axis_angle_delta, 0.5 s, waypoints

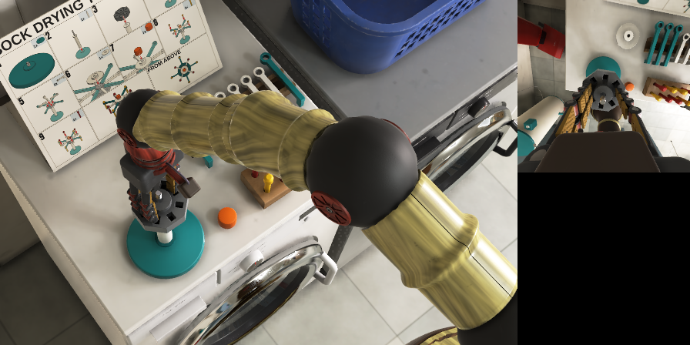R 660 -1 225, -1 0 -100, -4 -100 0, 50. Base. Camera 253 344 1496, 22 -35 -91, -78 -62 5

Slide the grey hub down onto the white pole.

position: 0.1 -0.2 4.7; rotation: 0.13 -0.71 -0.70 0.7; gripper: 2.1
base: 0.0 0.0 0.0
